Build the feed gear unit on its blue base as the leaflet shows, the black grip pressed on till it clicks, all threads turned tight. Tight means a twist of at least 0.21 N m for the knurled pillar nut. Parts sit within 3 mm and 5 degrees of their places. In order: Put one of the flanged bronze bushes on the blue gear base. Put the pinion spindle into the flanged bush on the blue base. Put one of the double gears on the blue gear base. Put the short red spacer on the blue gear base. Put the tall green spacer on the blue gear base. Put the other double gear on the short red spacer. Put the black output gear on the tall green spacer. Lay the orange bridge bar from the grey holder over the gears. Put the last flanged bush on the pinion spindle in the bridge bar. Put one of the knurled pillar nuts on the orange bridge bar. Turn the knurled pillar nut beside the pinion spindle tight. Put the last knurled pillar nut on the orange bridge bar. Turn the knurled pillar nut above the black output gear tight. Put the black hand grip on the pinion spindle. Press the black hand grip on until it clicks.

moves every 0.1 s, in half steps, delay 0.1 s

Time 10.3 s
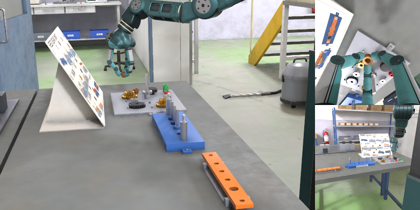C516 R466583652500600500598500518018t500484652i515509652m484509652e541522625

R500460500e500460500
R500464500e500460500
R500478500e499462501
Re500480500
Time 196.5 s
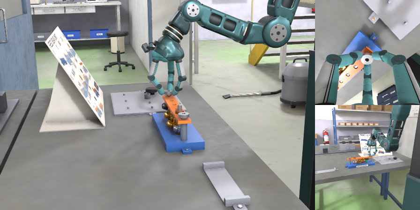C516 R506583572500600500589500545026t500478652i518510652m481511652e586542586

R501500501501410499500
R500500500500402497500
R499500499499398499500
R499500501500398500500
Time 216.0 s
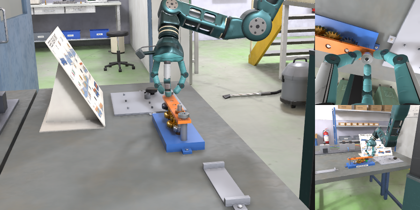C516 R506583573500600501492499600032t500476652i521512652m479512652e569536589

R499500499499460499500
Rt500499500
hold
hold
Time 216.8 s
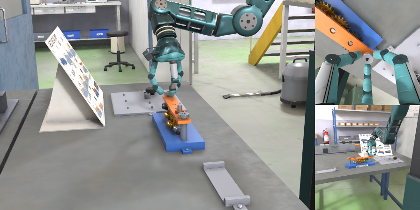C516 R506583572500600500469500595027t500478652i519511652m482511652e566534589

R500500500500528500500t500504498i494497497m506497497
R501500501501552501500t500509496i488493494m512493494
R501500501501574501500t500510496i488493493m513493493
R501498501500588500500i489494494
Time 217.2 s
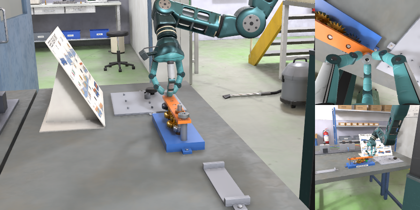C516 R506584573500600500498500600022t500479651i516509651m484509651e572537589

R500498500500594500500t500511496i488493494m513493493
R500500500500596500500t500512495
R501500501500596503500m513492493
R501498501500592503500t500511495
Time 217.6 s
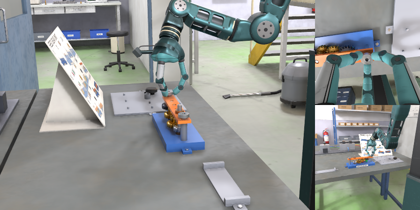C516 R506584573501600500564499577022t500479651i516509651m484509651e583541588

R500498500500582500500
R500498500500568500500
R500498500501540501500
hold
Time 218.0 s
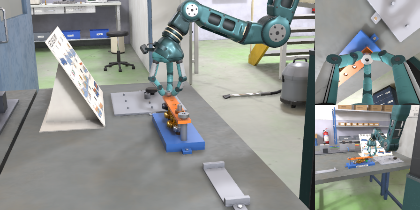C516 R506584572500600500595500531022t500479651i516509651m484509651e587543586

hold
hold
R499498501500498500500t500506498i494496497m507496497
R499498501500494500500t500499500i499500500m501500500
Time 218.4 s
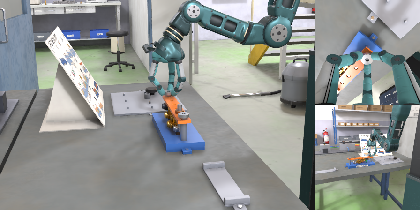C516 R506584572500600500596500530022t500479651i516509651m483510652e587543586

R499498501500478500500i501500500m499500500
R500500500500456500500t500498500i501501500m499501500
R501500501499430499500i502501499m499501499
R501502501500410497500t500499500
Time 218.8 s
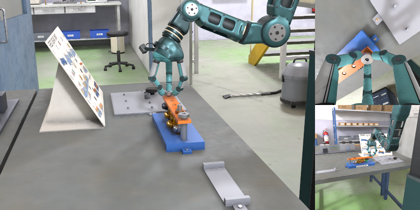C516 R506583573500600500581500558027t500477652i518510651m482511652e584542587

R500502500500402500500
R497500500500400500500
R499500501500400500500
R500500500500402500500i502501501m498501501
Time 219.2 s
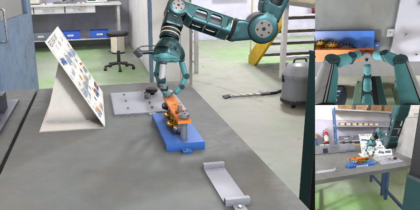C516 R506584573500600501519500598028t500476652i519511651m481511651e575538589

R500498500499414499500t500499500
R499498499499430499500i502501501m498501501
R499500499500460500500i502501501
R500500500t500499501
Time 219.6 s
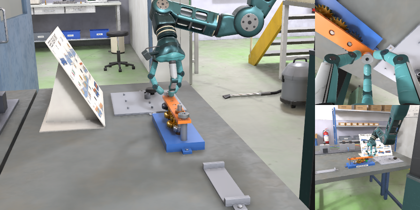C516 R506584572500600500468500595032t500475652i521512652m479512652e566534589

R500500500500498500500m499501500
hold
hold
R500500500501502499500t500503500i498499500m502499500
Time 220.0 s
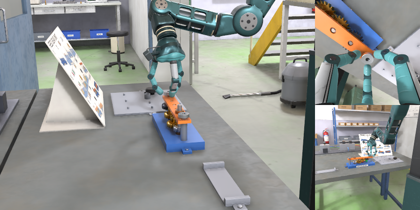C516 R506584572500600500467500594033t500475653i521512652m478512652e566534589

R500500500501504499500t500506500i496498500m504498500
R500500500500506500500
R500500500500510500500t500501500i499500500m501500500
R501500501500528500500t500504498i495497498m505497498
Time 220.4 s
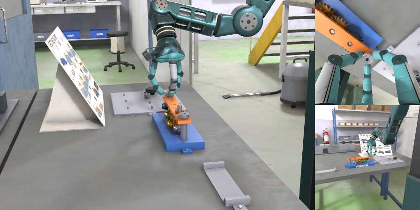C516 R506584572500600500472500596026t500479653i519511653m482511652e566534589

R501500501500552500500t500508496i490494495m509495495
R501500501500574500500t500506497i493496497m506497497
R501500501501588501500t500506497i493496496m505497497
R500498500501594501500t500508497i491495496m507496497
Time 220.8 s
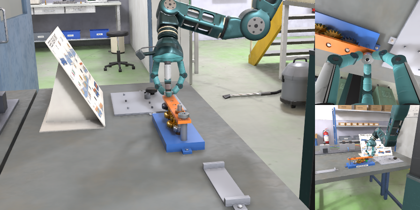C516 R506584572501600501523499597023t500479652i517510652m484509651e575539589

R500498500499596501500t500509496i490494495m508495496
R500500503499596501500t500511495i488493494m510494495
R500498503501594501500t500512495i487492493m511493494
R501498501501582501500i487492493m512493494
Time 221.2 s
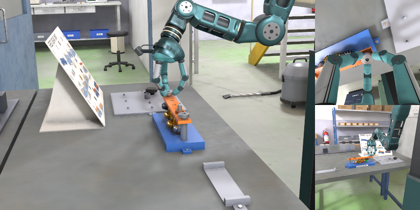C516 R506584572500600500582500558022t500480652i517510651m484509651e584542587

R499498501501566501500i487492493
R500498503500538500500t500511495i488493494m510494495
R500498503t500508497i492494496m507495497
R500498503500502500500t500509496i490494495m509494496
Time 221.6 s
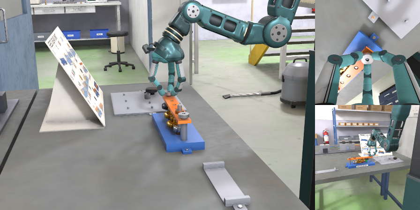C516 R506584572500600500596500529022t500480652i517510651m484509651e587543586

Rt500511495i488493494m511493494
Rt500512495i487492493m513492493
Rt500509496i490494495m510494495
R500498503500496500500t500503499i497498499m503498499
R500498503501492499500t500499500i501500500m499500500
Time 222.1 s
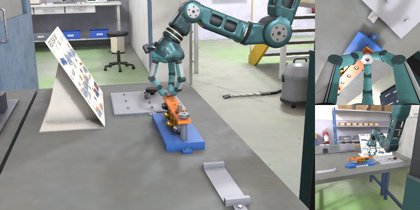C516 R506584572500600500596500529023t500480652i517510652m484509651e587543586

R500498503501476499500t500499500i501501500m499501500
R500500503500456500500t500498500i502501500m498501500
R501502501500430500500t500498500i502501500m498501500
R501502501500410500500t500498500
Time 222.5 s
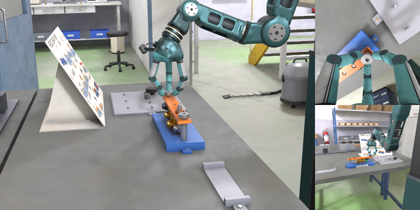C516 R506584573500600501576500565029t500476653i519511652m481511652e585542587

R500500500499400499500
R499498499499400499500
R499498499500400500500
R499500501500402500500t500499500i501501500m499501500
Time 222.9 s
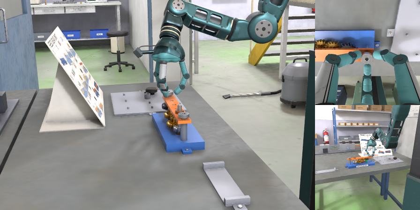C516 R506584573500600500510500600030t500476653i520512652m480511652e575538589

R499500501500412500500
R500500500500430500500m498501501
R500500497500460500500
Ri501501501
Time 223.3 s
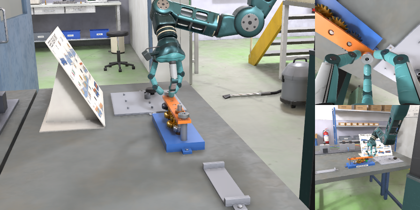C516 R506584573499600500468500595033t500475653i521512652m479512653e566534589

R500498500
hold
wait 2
Rt500505500i495497500m505497500
R500500500500504500500
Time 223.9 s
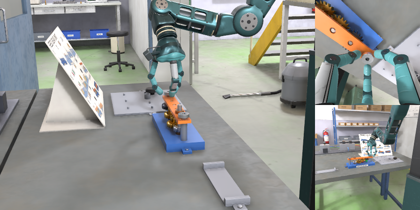C516 R506583573500600500468500595034t500475653i522513653m478513653e566534589

R500500500500506500500t500503499i497498499m502499499
R500500500500510500500t500504498i495497497m505497497
R500500500500528500500t500507497i491495495m509495495
R501500501500550500500
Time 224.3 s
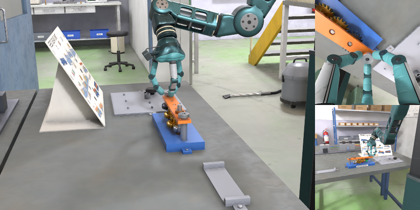C516 R506584572500600500475500597024t500479652i518510652m483510652e568535589

R501500501500572500500t500507497i491495496m509495496
R501500501500588500500t500508497i490494496m510494496
R501500501500596500500t500509496i489494495m511493495
R501500501500596500500i490494495m510494495
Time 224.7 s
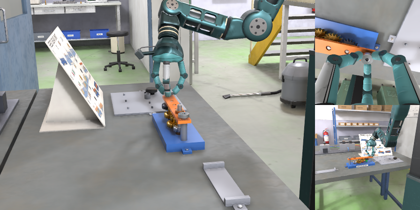C516 R506584573500600500532500595023t500480652i517510652m483510652e578540589

R501500501501596501500t500510496i489493494m512493494
R500500500501594501500t500511495i487492493m513492493
R500500500501582501500t500512495m514491492
R500498500499566501500i487492493
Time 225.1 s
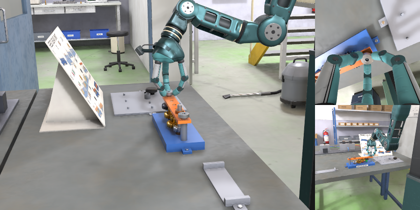C516 R506584572500600500589500545022t500480652i516509652m483510652e585542586

R499498501499538501500t500510496i489493495m512492494
R499500501500514500500t500508497i492495496m509494495
Ri491494495m511493494
Rt500509496i489493494m512492493
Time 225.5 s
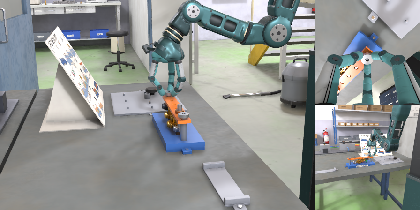C516 R506584572500600500596500529022t500480652i516509652m483510652e587543586

Rt500508497i491495496m510494495
R499498501500498500500t500503499i497498499m503498499
R500498503500492500500t500499500i501500500m499500500
R501500501500478500500t500499500i501501500m499501500
R500500500501458499500t500498500i502501500m499501500
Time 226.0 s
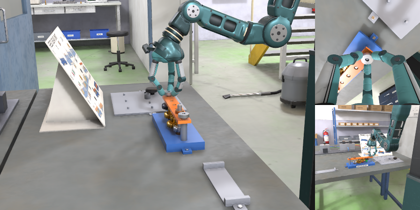C516 R506584573500600500594500534025t500479652i517510652m482511652e586543586

R500500500501432499500t500498500i502501500m498501500
R501502501500410500500t500498500i502501500
R501502501500400500500i502501500
R499500499500400500500i502501500m499501500
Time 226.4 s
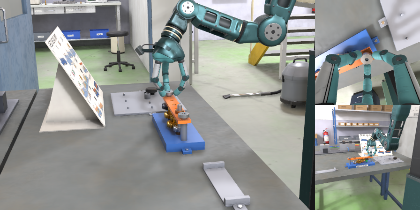C516 R506584573500600501562499578030t500476653i519511652m480512652e580541588

R497498500499400499500
R499498501499400499500
R499500501500412500500t500499500i501501500m499501500
R500500500500430500500
